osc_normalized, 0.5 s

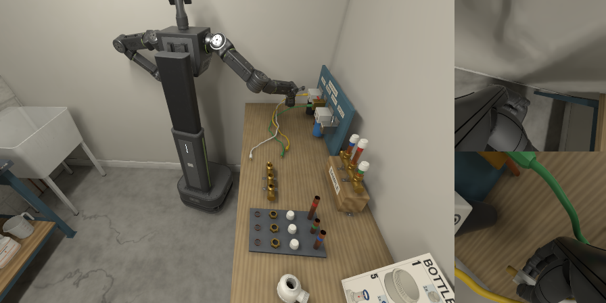R 313 -628 975, 92 17 -36, -33 -20 -92, 11, tips 13 27 103, 18 52 104, 6 50 106, -9 36 47, -18 35 43. L 163 166 1020, -7 -96 -28, -46 -22 86, 81, tips 13 10 103, 18 -89 104, 3 -90 105, -11 -90 102, -24 -88 86. Base. Camera -1110 -741 1723, 68 31 -66, 37 -93 -5

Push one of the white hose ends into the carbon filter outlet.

[0.060, -0.342, 0.116, -0.074, 0.188, -0.156, 1.00, -0.006, -0.001, 0.005, 0.007, 0.002, 0.006, 0.001, -0.008, -0.007, 0.000, 0.000, 0.000, 0.000, 0.000, 0.000, 0.003, -0.001, 0.000, 0.000, 0.000, 0.000, -1.00, 0.000, 0.000, 0.000, 0.000, 0.000, 0.000, 0.000, 0.000, 0.000, 0.000, 0.000, 0.000, 0.000, 0.000, 0.000, 0.000, 0.000, 0.000]
